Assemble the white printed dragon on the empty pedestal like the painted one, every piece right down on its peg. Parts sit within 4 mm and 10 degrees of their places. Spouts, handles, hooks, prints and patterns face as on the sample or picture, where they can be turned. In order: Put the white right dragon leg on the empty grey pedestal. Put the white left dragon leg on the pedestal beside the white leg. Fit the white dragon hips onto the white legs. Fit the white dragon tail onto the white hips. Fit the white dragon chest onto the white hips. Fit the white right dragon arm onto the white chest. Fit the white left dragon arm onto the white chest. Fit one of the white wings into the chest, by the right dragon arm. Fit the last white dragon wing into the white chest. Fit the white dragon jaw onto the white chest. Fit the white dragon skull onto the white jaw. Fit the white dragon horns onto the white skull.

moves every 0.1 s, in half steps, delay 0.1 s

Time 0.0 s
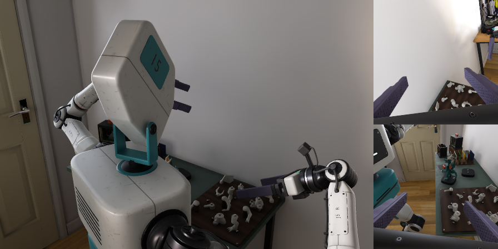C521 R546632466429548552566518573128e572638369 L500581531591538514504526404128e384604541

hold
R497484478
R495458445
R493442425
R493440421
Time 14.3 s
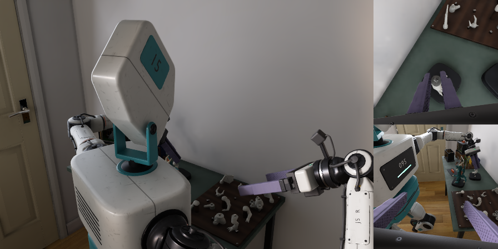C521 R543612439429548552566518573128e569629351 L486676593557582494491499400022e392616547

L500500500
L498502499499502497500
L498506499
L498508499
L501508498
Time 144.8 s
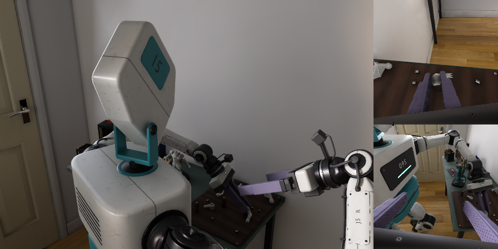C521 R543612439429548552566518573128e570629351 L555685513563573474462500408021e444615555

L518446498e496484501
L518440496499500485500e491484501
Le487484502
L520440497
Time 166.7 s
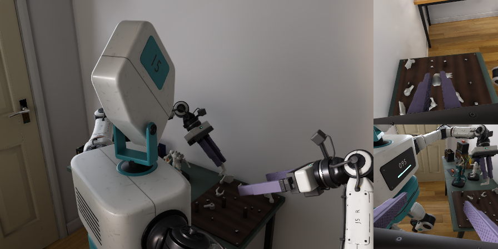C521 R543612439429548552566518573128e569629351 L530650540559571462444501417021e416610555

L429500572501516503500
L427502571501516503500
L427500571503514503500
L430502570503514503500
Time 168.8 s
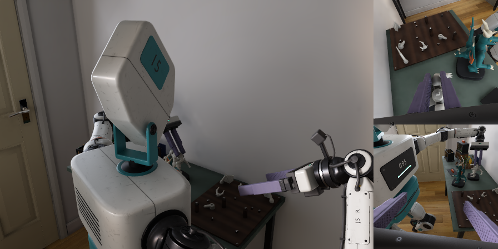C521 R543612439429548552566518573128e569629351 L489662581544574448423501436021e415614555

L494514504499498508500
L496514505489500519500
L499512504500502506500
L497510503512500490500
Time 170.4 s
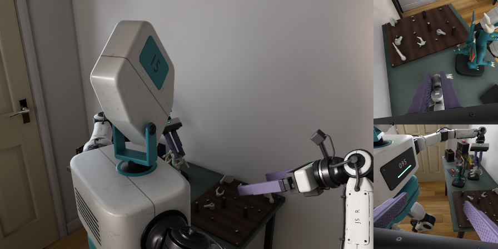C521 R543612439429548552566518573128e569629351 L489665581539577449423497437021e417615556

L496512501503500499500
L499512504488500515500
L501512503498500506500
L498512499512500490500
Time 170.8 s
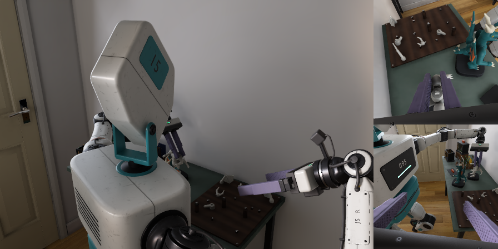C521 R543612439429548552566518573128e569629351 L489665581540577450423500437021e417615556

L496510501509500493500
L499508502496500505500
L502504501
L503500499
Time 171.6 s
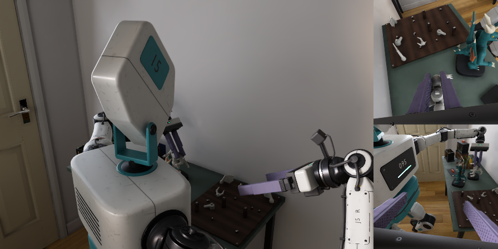C521 R543612439429548552566518573128e570629351 L489665581540577451422500437021e415615555

L501500498
hold
L500500500497500497500
L497498503492500493500
L494498504488500491500
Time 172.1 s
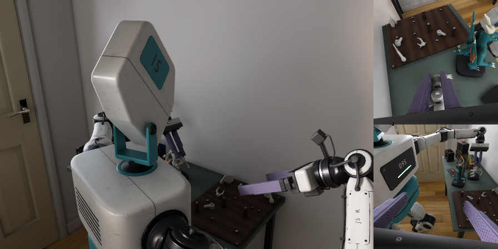C521 R543612439429548552566518573128e570629351 L489665580541576450422501437021e415615555

L494498504488500491500
L495500502492500493500
hold
hold
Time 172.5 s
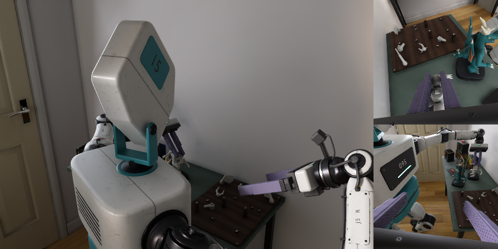C521 R543612439429548552566518573128e570629351 L489664581546569444422501437021e417617556

hold
L499502502500500500511
hold
hold
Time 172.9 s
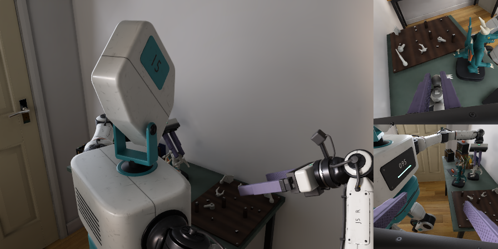C521 R543612439429548552566518573128e570629351 L488664581546568444422501437021e417617556

hold
L500492500
L500478500
Re500500500 L510462495503502503500e504478499
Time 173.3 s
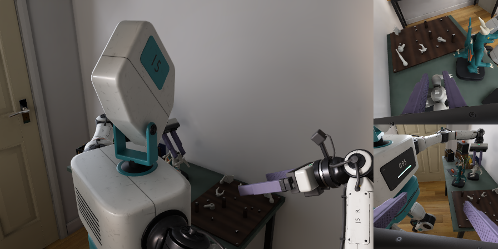C521 R543612439429548552566518573128e570629351 L488663581546568444422501437032e417617556

L526450488509504505500
L549452477514508507500
L571466468521512512500
L586480463527512514500
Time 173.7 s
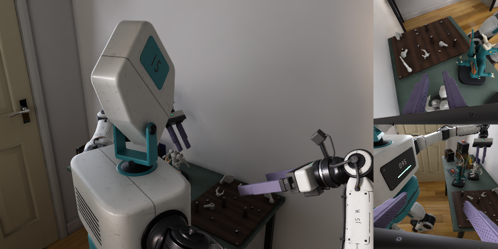C521 R543612439429548552566518573128e570629351 L496653578541575448420502441032e419612556

L591492461529512513500
L591498461530512511500
L593500461530512511500
L593500461531512509500e574466489
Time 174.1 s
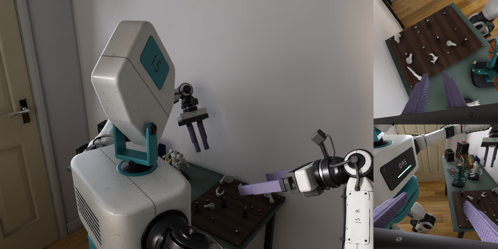C521 R543612439429548552566518573128e570629351 L516652569528589463414506450032e432606556

L591500461531512509500
L591500461531512507500
L594502460531510507500
L592508459531510507500
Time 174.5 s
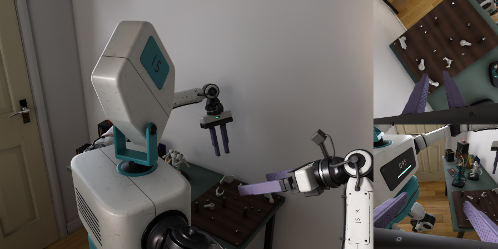C521 R543612439429548552566518573128e570629352 L537652560519597484409511460032e450599552

L591512461532510505500
L592518463531510503500
L590524463531510503500
L588532462531508503500
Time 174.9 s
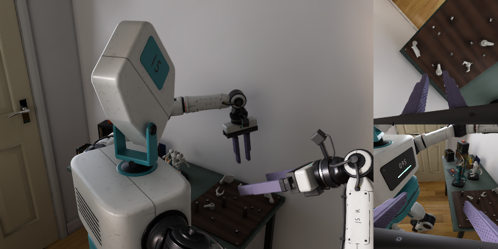C521 R543612439429548552566518573128e570629352 L557655551514599506406515471032e470596542

L586542463532508501500
L581552466528508500500
L571564468526506499500
L555572478520504499500
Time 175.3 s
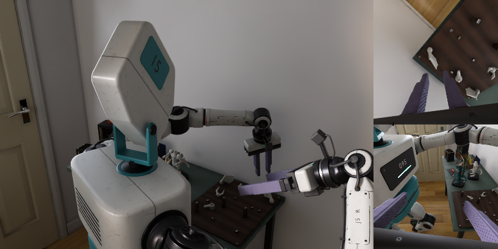C521 R543612439429548552566518573128e570629352 L573663543514596525404519479032e489600526

L535572487511504498500
L517558495507502498500
L507540498
L500524500
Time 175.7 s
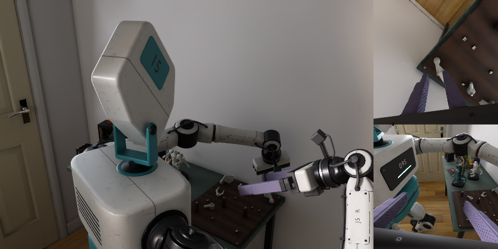C521 R543612439429548552566518573128e570629352 L582679539515593535404522484032e497609516

hold
L499502502
hold
hold
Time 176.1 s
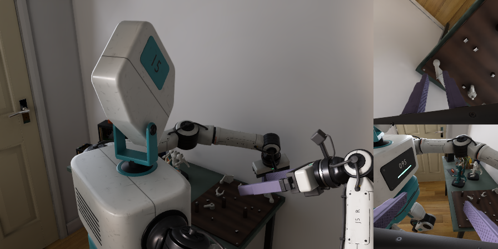C521 R543612439429548552566518573128e570629351 L582681539515592535404522484032e497610516

L500508500
L503518499498500499500
L503524499
L500526500
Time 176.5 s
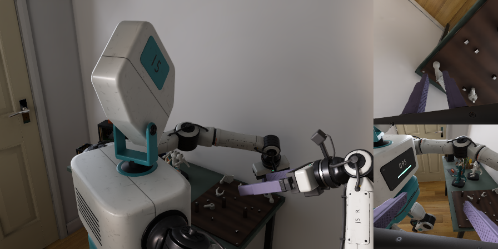C521 R543612439429548552566518573128e570629351 L582684539515593534404522484032e497611516

L500522500
L500516500
hold
hold
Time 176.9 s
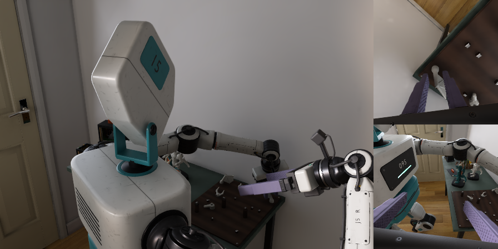C521 R543612439429548552566518573128e570629351 L582688539515593534404522484032e497614516

L500500500
hold
L500500500500500500468
hold
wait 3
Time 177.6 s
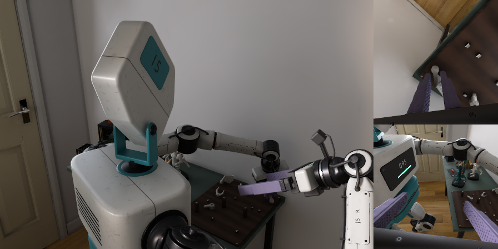C521 R543612439429548552566518573128e570629351 L582688539516593534404522484011e497614516

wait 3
L500498500
L502492501
L503484503501500498500
L505474504503500497500
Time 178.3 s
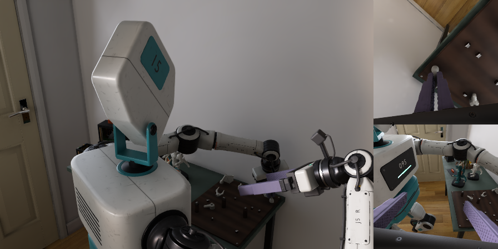C521 R543612439429548552566518573128e570629351 L582688539515593534404522484007e498614516

L506466506504500495500
L506462506
L508458507506500494500
hold
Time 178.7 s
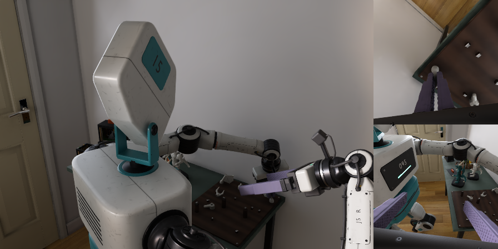C521 R544612440429548552566518573128e570629352 L582688539515593533404521484007e497614516

hold
hold
hold
hold
hold
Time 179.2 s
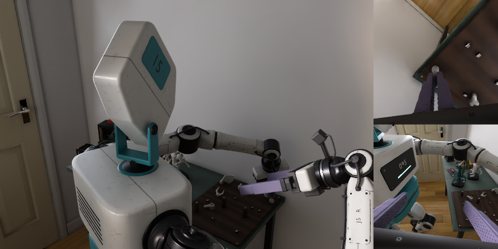C521 R544612440429548552566518573128e570629352 L582688539515593533404521484007e497614516

hold
L507456509
hold
hold
hold
hold
L507456509
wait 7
L507454509
L507452509509500493500
hold
hold
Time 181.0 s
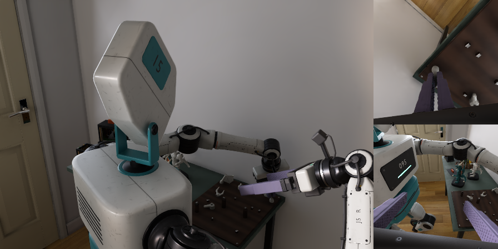C521 R544612440429548552566518573128e570629352 L582688539515593532404521484007e497613516

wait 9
L507452509
L507450509
hold
hold
hold
hold
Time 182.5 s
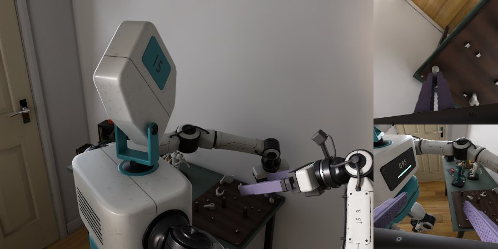C521 R544612440429548552566518573128e570629352 L582687539515593532404521484007e497613516

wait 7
L507450511
L507448511
hold
hold
hold
hold
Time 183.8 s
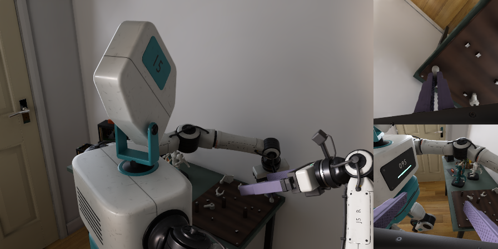C521 R544613440429548552566518573128e570629351 L582687539515594532404521484007e497613516

hold
hold
hold
hold
hold
hold
hold
hold
hold
hold
L507450511
hold
hold
hold
hold
hold
L507450511
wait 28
L507450511
hold
hold
hold
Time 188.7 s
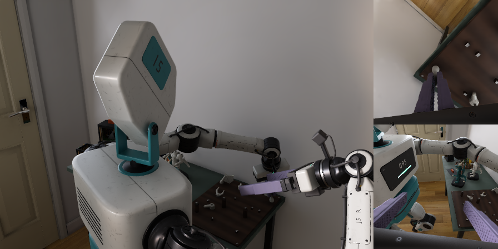C521 R544613440429548552566518573128e570629351 L582686539515594532404521484007e497613516

hold
hold
hold
hold
hold
L507452511
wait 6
L507452511
hold
hold
hold
hold
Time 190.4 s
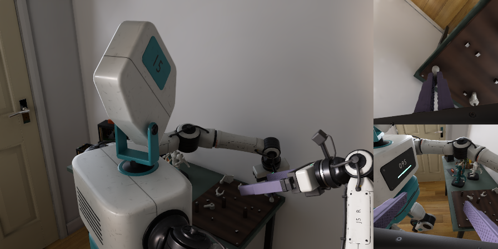C521 R544613440429548552566518573128e570629351 L582686539515594532404521484007e497613516

L507452511
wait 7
L505454510
hold
hold
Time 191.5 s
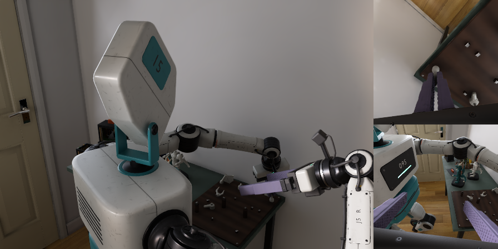C521 R544613440429548552566518573128e570629351 L582686539515593532404521484007e497612516

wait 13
L505456510
hold
hold
hold
L505454510
hold
hold
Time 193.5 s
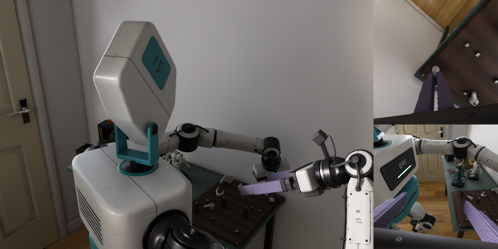C521 R544613440429548552566518573128e570629351 L582686538515593532404521484007e497612516

hold
hold
hold
hold
hold
hold
hold
hold
hold
hold
L505454510
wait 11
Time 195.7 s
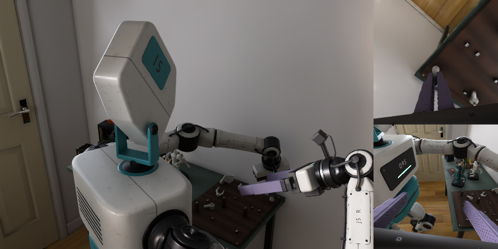C521 R544612440429548552566518573128e570629351 L582685538515593533404521484007e497612516

hold
L504454512
hold
hold
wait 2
